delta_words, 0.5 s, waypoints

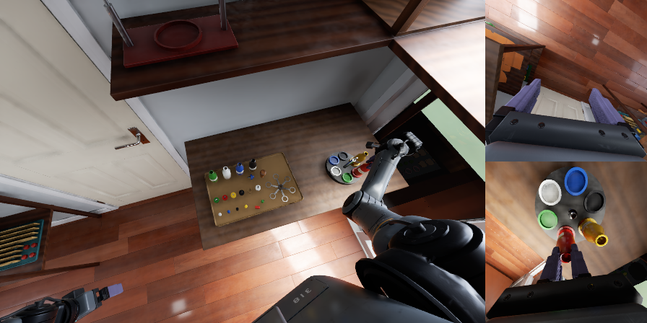R 629 796 345, 0 100 0, 23 0 97, 21. L -447 691 -168, 0 100 0, -85 0 -52, 94. Base. Head -31 66. Camera 943, 0 91 41, 100 0 0

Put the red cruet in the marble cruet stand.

R down 12 away 1 close 21 L right 0 B500500500 E501500
